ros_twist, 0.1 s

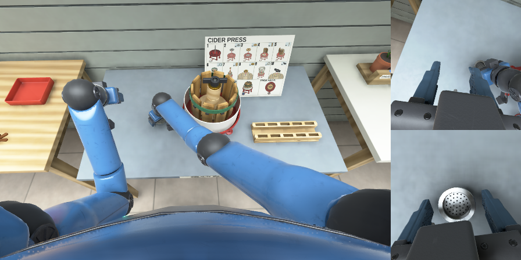R 606 160 27, 26 22 -94, 64 -77 0, 82. L 526 278 291, 58 8 -81, 14 -99 0, 50. Base. Camera 95 -2 829, 48 -2 -88, -3 -100 0

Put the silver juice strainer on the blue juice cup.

right_twist: {linear: {x: 0.001, y: -0.001, z: 0.003}, angular: {x: 0.00, y: 0.00, z: 0.00}}
right_gripper: {position: 0.042}
left_twist: {linear: {x: 0.000, y: 0.000, z: 0.000}, angular: {x: 0.00, y: 0.00, z: 0.00}}
left_gripper: {position: 0.050}
cmd_vel: {linear: {x: 0.000, y: 0.000}, angular: {z: 0.00}}
